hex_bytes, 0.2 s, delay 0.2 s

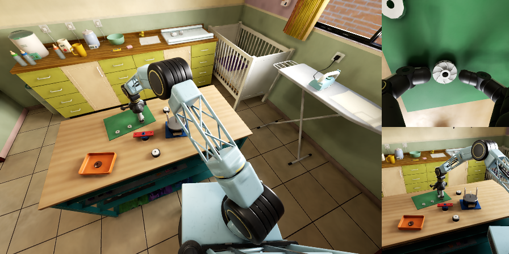R -384 771 688, -10 99 8, -39 -11 91, 43, tips 0 -35 158, 30 123 159, 0 32 160, -30 124 157. Camera 784, 0 79 61, 100 0 0

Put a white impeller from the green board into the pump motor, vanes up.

800800800800800800CCA80080D8018007B18448007D87EB8007CA827
